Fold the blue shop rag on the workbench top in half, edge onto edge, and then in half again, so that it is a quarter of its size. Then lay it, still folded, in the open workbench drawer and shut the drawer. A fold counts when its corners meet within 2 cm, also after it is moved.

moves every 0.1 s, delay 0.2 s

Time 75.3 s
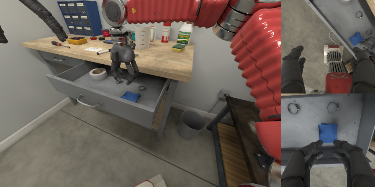C541 R480564345502600499590498457024t518480646i518520646m482520647r482480646e559502327 L422515325500600500593500537126t518574647i518426647m482426647r482574647e404477248

R487536512500505499500t500506498i500492497m500492497r500508497e479515506
R489535510500503499500t501500500i500499500m500499500r500501500e483515505
R493530507t500503500i500495499m500495499r500505499
R497524503t500497502i500505502m500505502r500495502
R499518501
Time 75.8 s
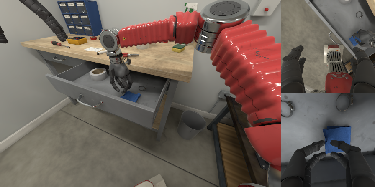C541 R474582350504600498587496451015t519484645i518515645m482515645r482485645e550509329 L422515325500600500593500537126t518574647i518426647m482426647r482574647e404477248

R500508500
R500501499
hold
hold
R501499499
R501502499
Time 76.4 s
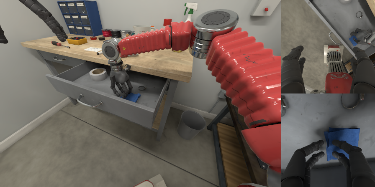C541 R473589351504600498587496451021t518482647i518519646m482519646r482481646e549514331 L422515325500600500593500537126t518574647i518426647m482426647r482574647e404477248

R500506499
R500509500
R501509500
R501506499
R501506499
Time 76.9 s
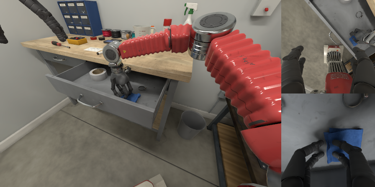C541 R473592351503600498587496451021t518482647i518518646m482518646r482481646e548516331 L422515325500600500593500537126t518574647i518426647m482426647r482574647e404477248

R500505500i500501501
R500504500
hold
Rm500501502
Rt500499500i500501502
hold
R501504499i500502502
Ri500502501
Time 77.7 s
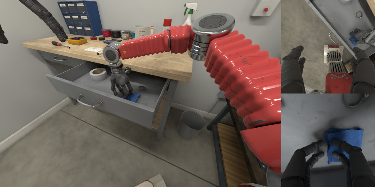C541 R473592351504600498587496451021t518481647i518518646m482518646r482481646e548516332 L422515326500600500593500537126t518574647i518426647m482426647r482574647e404477249

hold
R500504500499501499500m500502501
R500503500t500502500i500499501m500499501r500501500
R500503499500500499500t500505500i500496500m500495500r500504500
Rt500505500m500495500
Rt500504500i500496500r500504500
Rt500505498i500492497m500492497r500507497
